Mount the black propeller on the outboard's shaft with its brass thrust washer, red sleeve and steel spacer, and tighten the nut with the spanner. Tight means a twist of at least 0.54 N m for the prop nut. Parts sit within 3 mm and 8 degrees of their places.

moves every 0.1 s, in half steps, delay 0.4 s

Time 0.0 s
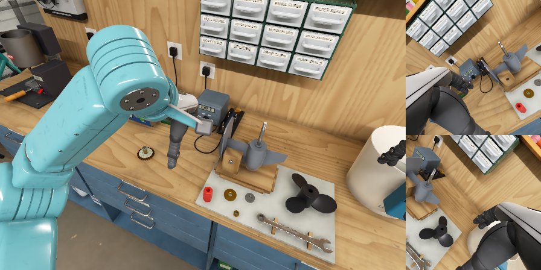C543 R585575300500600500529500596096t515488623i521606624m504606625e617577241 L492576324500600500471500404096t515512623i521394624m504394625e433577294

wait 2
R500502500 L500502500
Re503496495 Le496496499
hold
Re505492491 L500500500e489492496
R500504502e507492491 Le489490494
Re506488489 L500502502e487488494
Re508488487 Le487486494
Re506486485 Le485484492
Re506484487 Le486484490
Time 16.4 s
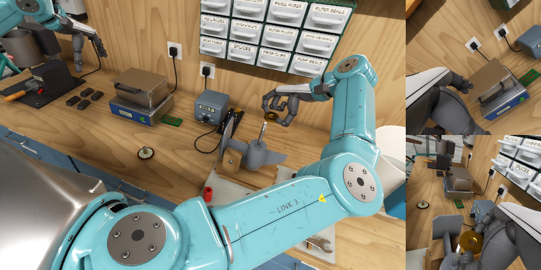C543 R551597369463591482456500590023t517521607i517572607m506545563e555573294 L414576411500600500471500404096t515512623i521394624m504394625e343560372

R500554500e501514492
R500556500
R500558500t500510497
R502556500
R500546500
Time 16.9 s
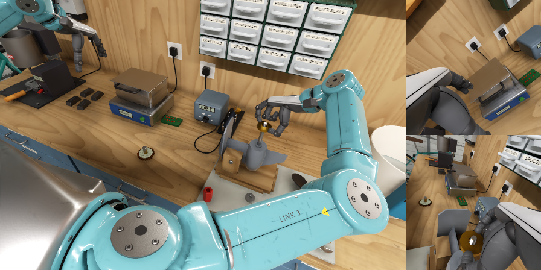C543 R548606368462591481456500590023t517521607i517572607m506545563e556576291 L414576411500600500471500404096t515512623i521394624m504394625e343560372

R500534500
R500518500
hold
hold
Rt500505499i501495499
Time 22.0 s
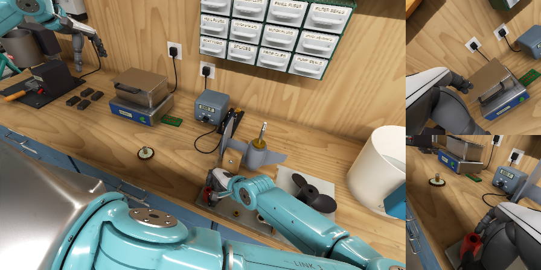C543 R508649339458591497493500600021t517522606i517572607m506543574e559577257 L414576411500600500471500404096t515512623i521394624m504394625e343560372

Rt501504500i501495500
Ri501495500
Rt500502500i500495500
Rt500498500i500499500
Rt500502499i500497498m500500498
Rt500506498i501494497m500500497
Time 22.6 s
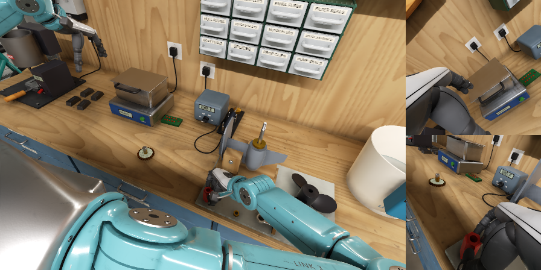C543 R508649339458591497493500600015t517525606i517567608m506544575e559577257 L414576411500600500471500404096t515512623i521394624m504394625e343560372

Rt501509497i502492496m500500497
R500498500m500500497
R502478502t501509497i502490496m500500497
R507454505m500500497
R521432515m500500497
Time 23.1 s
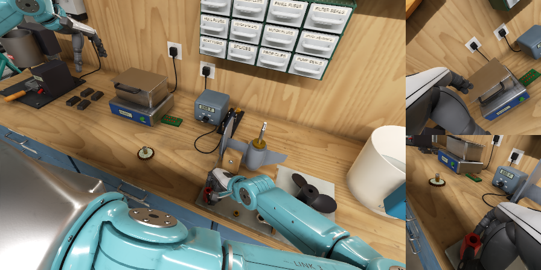C543 R508649339458591497493500600012t517527606i518564608m506544572e559576257 L414576411500600500471500404096t515512623i521394624m504394625e343560372

R534418523m500500497
R543414530
R548416533500498500500t500509496m500500497
R552416535
R552416537500498500500
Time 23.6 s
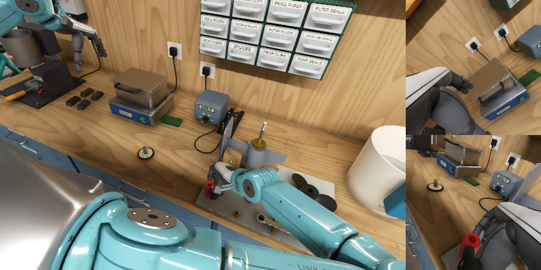C543 R511638341458591497493500600012t518528607i518564608m506544568e559571255 L414576411500600500471500404096t515512623i521394624m504394625e343560372

R550416537m500501498
R550418537500498500500e505498530
R550418537
R552416537500498500500
R552420537
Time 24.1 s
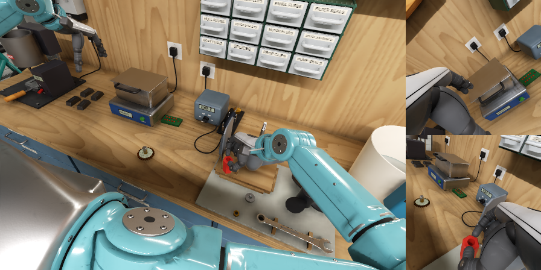C543 R525615350458591496491500600011t518528607i518564608m506544565e560570258 L414576411500600500471500404096t515512623i521394624m504394625e343560372

R552424537
R550438539
R548458539
R537490531
R523514521
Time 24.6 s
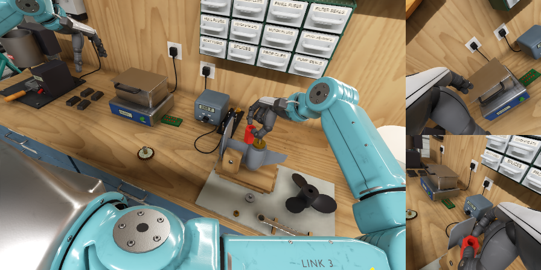C543 R538593360458591496490500599012t518528607i518564608m506545563e560570271 L414576411500600500471500404096t515512623i521394624m504394625e343560372

R512516510
hold
hold
hold
R500504500499500504500
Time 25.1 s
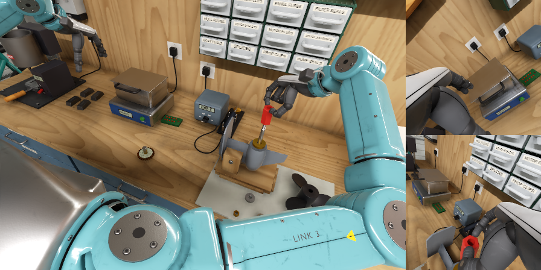C543 R548588368458591496490500599012t518528607i518564608m506545563e559570281 L414576411500600500471500404096t515512623i521394624m504394625e343560372

R500510500495500507500
R500520500
R502532502498500502500
R502542500
R502552500
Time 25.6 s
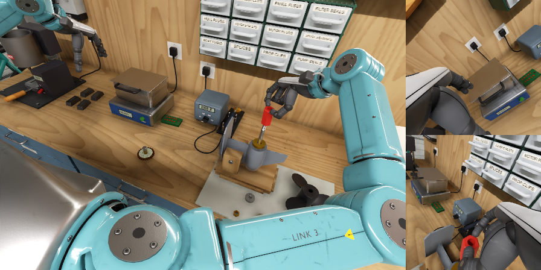C543 R548588368457590495490500599012t518528607i518564608m506545563e559570281 L414576411500600500471500404096t515512623i521394624m504394625e343560372

R500556500
R500554500
R500544500e501506492
R500532500
R500518500
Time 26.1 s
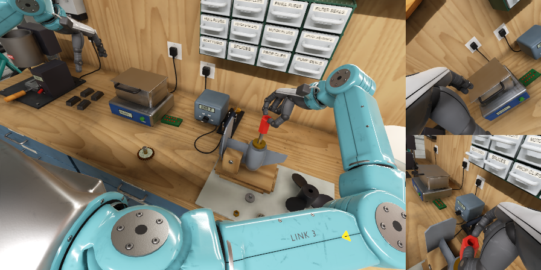C543 R549599368455589494490502599012t518528607i518564608m506545563e559574280 L414576411500600500471500404096t515512623i521394624m504394625e343560372

hold
hold
hold
Rt500505498i500495498
Rt501500500i500499500
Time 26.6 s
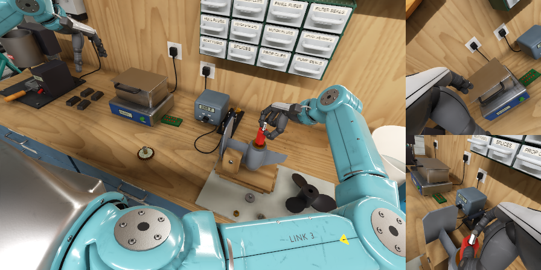C543 R549608368455589494490502599012t518528607i518564608m506545563e559576279 L414576411500600500471500404096t515512623i521394624m504394625e343560372

Rt500499500i500501500
Rt499498500i500502500
Rt499497500i500503500
Rt499494500i499507500m500499503
Ri499507499m500499507
Rt500497499m500498507
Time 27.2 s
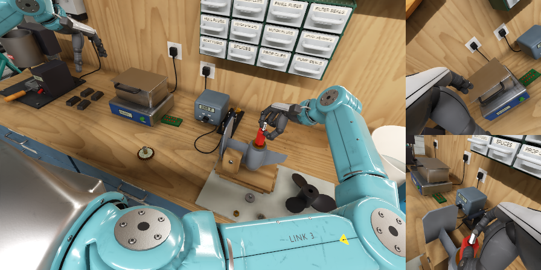C543 R549608368455589494490502599013t518527607i518564608m506545563e559576279 L414576411500600500471500404096t515512623i521394624m504394625e343560372

Rt500499499m500500506
Rm500500505
R514496502
R541488502502498498500
R562492493502498490500
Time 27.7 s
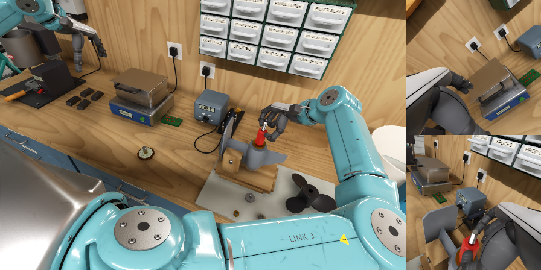C543 R549608368455589494490502599022t517521607i517573608m506543570e559576279 L414576411500600500471500404096t515512623i521394624m504394625e343560372

R571506475503496481500
R570524457504494475500
R567538445504494473500
R562544442504494473500
R560544440506494475500
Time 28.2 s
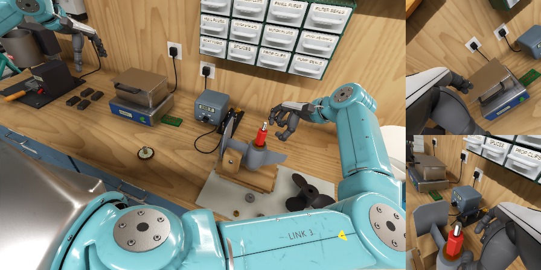C543 R560607366461592495488501599022t517521606i517573607m506543574e559575279 L414576411500600500471500404096t515512623i521394624m504394625e343560372

R558544441506494475500
R558546441504494475500
R554546445504494475500
R547546452503496479500
R535544464502496488500
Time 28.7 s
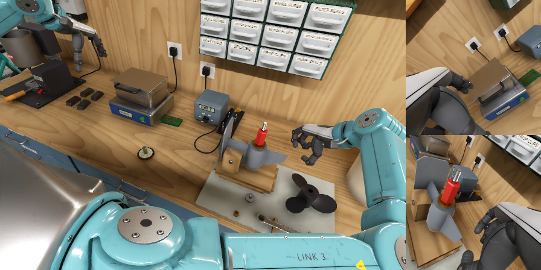C543 R578619351485599498483499598022t517521606i517573607m506543574e560573265 L414576411500600500471500404096t515512623i521394624m504394625e343560372

R523542478501498494500
R513530490
R503514495
hold
R500500500
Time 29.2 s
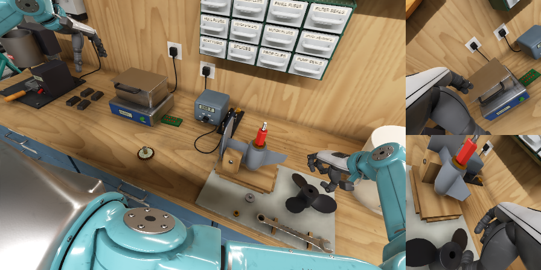C543 R589630340500600500478500598022t517521606i517573607m506543574e560571258 L414576411500600500471500404096t515512623i521394624m504394625e342560372

hold
Rt500500501i499501502m500500501
Rt501495509i500508511m499501512
Rt501484516i501520517m498513534
Rt501473515i503527513m499544547
Rt498473508i506522505m501558537
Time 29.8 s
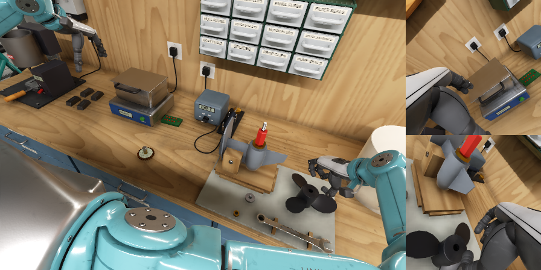C543 R590633339500600500479500598022t517521606i517573608m506543574e560572258 L414576411500600500471500404096t515512623i521394624m504394625e343560372

Ri506512500m502549516
Rt498492499m502526502
hold
hold
Rm500501500
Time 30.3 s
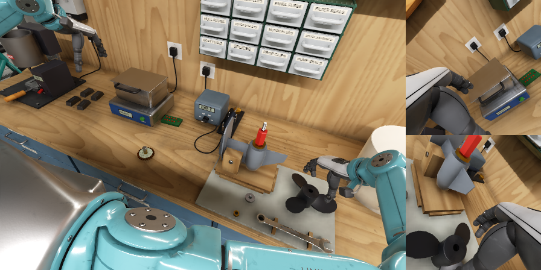C543 R590633339500600500479500598089t517492624i521603624m505590625e560572258 L414576411500600500471500404096t515512623i521394624m504394625e343560372

R498508500t499509501i500491501m500494500
R492522499t500515501i500486501m500489500
R490536498t500515501i501486501m500488500
R494540499t500512500i501489500m500488500
R496538499t500506500i500495500m500490500
R498532500t500504500i500496500m500495500
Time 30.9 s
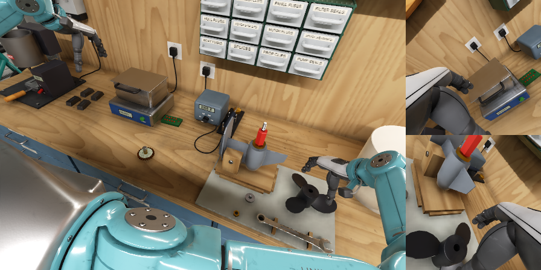C543 R590634339500600500479500598094t515493624i523600625m507602625e560572258 L414576411500600500471500404096t515512623i521394624m504394625e343560372

R500522500t500502500i500499500m499500500
R500510500t500507500i500497500m500499500
Rt500501500i500499500
Rt500507500i500496500m500495500
Rt500497500i500499500m500498500
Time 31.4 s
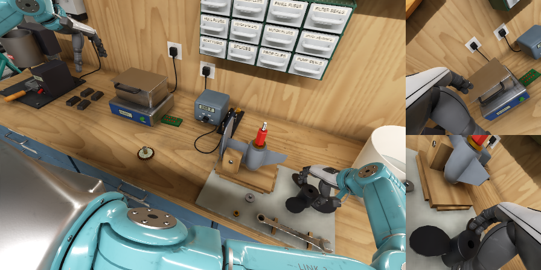C543 R588643339500600500479500598065t516507624i524586626m507587625e560575259 L414576411500600500471500404096t515512623i521394624m504394625e343560372

Rt500504500i500495500m500496500
Rt500504500i500495500m500495500
Rt500504500
Rt500499500i500495500m500495500
Ri500495500m500495500
Rm500495500
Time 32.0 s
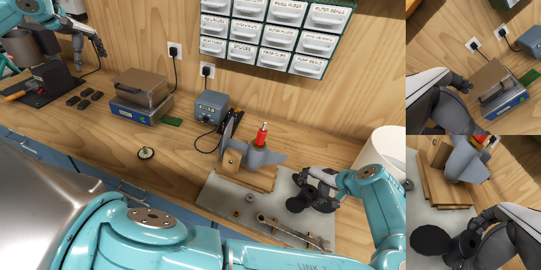C543 R589644339500600500479500598055t515513625i524584625m506582625e560575259 L414576411500600500471500404096t515512623i521394624m504394625e343560372

Ri500495500m500495500
Ri500495500m500501500
Rm500501500
Ri500495500
hold
Ri500495500
Rt500501500i500499500
Rt500511499i500495499m500495499
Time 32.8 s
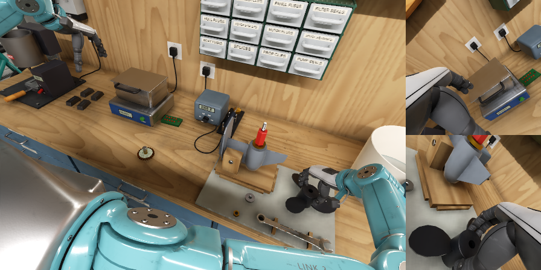C543 R588644339500600501479499598051t515512625i523579626m506577625e560575259 L414576411500600500471500404096t515512623i521394624m504394625e343560372

Rt501522496i499490498m500490497
Rt502530494i499485497m500486496
R500490500t502528494
R500466500t502529493i499484497m500484496
R500434502500500500500
R500404500500498500500
R498390498500496500500
R498386498500496500500
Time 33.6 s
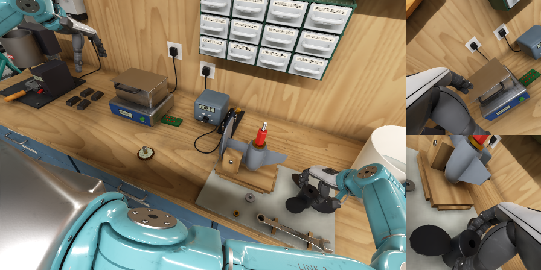C543 R588641339500600500479500598045t515516624i524575625m507575625e560574258 L414576411500600500471500404096t515512623i521394624m504394625e343560372

R496388499500494500500
R496388499500494500500
R490388503500494502500
R481392511500496502500e504494526
R467404523500496500500e503494534
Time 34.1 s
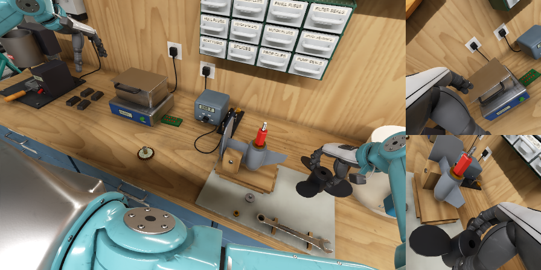C543 R588617339500600500476500597044t515516624i525575625m507575626e560569256 L414576411500600500471500404096t515512623i521394624m504394625e343560372

R445422541500494500500e502498542
R428444556500494500500t503529493m499485495e501502548
R419462565500494500500e500504553
R415474568500494500500e499502557
R413478568
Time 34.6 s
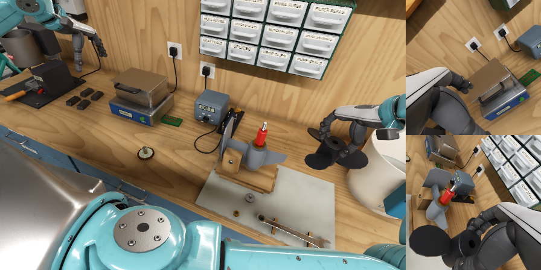C543 R583589342500600500471500596044t515516624i525575625m507575626e560566261 L414576411500600500471500404096t515512623i521394624m504394625e343560372

R417478565500496502500
R424484556
R440498544500498500500
R461514526
R480520513
